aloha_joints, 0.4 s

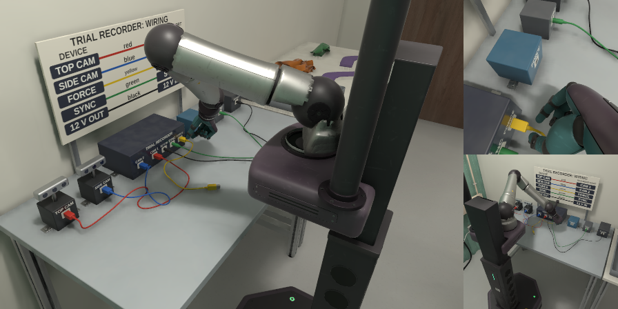R joints -23 74 -53 107 122 33 -1, 553 -177 866, 52 32 -79, 0 -93 -37, 7, tips 15 31 124, 15 63 125, 6 44 74, -10 40 66, -22 39 60. Torso joints 774. Base. Camera -139 718 1502, 42 -73 -54, -85 -52 3
[-0.397, 1.288, -0.932, 1.876, 2.121, 0.569, -0.009, 0.08, 0.015, 0.031, 0.124, 0.015, 0.063, 0.125, 0.006, 0.044, 0.074, -0.010, 0.040, 0.066, -0.022, 0.039, 0.060, 0.774, 0.000, 0.000, 0.000]

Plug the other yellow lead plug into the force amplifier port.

[-0.405, 1.258, -0.957, 1.936, 2.128, 0.602, -0.050, 0.08, 0.015, 0.030, 0.124, 0.015, 0.062, 0.125, 0.006, 0.044, 0.073, -0.010, 0.040, 0.066, -0.021, 0.039, 0.059, 0.774, 0.000, 0.000, 0.000]
